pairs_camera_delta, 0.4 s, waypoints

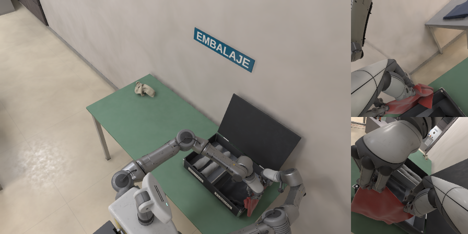R 526 398 1530, 2 67 74, -69 -53 49, 0, tips 17 42 135, 29 52 135, 8 56 136, -11 51 131. L 442 456 1475, 5 64 76, -68 -53 50, 0, tips 17 -40 135, 22 -55 136, 9 -55 137, -11 -51 132. Base. Camera 1603, 2 -67 -75

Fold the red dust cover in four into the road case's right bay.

R: position x=-21 y=-3 z=+30 rotation rx=+1.0 ry=-0.9 rz=+0.3 thumb thumb_x=+4 thumb_y=+32 thumb_z=-15 index index_x=-9 index_y=-15 index_z=-7 middle middle_x=-2 middle_y=-12 middle_z=-6 ring ring_x=+0 ring_y=+1 ring_z=+0 | L: position x=-21 y=-3 z=+29 rotation rx=+1.5 ry=-1.1 rz=+0.4 thumb thumb_x=+4 thumb_y=-34 thumb_z=-14 index index_x=-2 index_y=+19 index_z=-8 middle middle_x=-3 middle_y=+13 middle_z=-7 ring ring_x=+0 ring_y=-1 ring_z=+0 | base forward=+0 left=+0 turn_left=+0.0
